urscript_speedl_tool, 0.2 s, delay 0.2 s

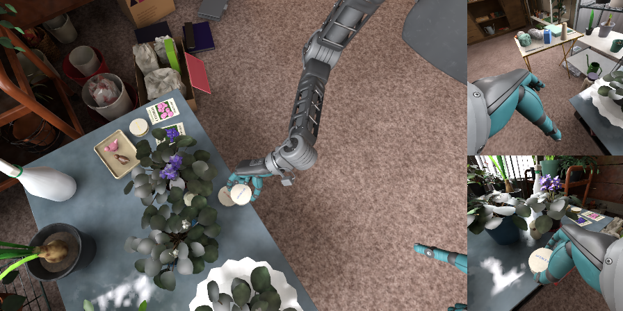R 12 794 166, -23 82 -52, -92 0 39, 39, tips 15 10 125, 15 83 126, 6 45 63, -10 43 56. L 353 527 -50, -41 91 -1, -35 -14 93, 96, tips 15 12 123, 21 -106 124, 4 -106 125, -13 -107 122. Base. Camera 857, -1 94 34, 100 2 0

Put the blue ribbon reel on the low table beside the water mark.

speedl(in_tool([0.119, -0.132, 0.150, 0.17, 0.03, -0.28]), a=5) # right
rq_move(192) # right
set_thumb([0.000, 0.000, 0.000]) # right
set_index([0.000, 0.000, 0.000]) # right
set_middle([0.000, 0.000, 0.000]) # right
set_ring([0.000, 0.000, 0.000]) # right
speedl(in_tool([0.000, 0.000, 0.000, 0.00, 0.00, 0.00]), a=5) # left
rq_move(0) # left
set_thumb([0.000, 0.000, 0.000]) # left
set_index([0.000, 0.000, 0.000]) # left
set_middle([0.000, 0.000, 0.000]) # left
set_ring([0.000, 0.000, 0.000]) # left
set_base([0.000, 0.000, 0.00])
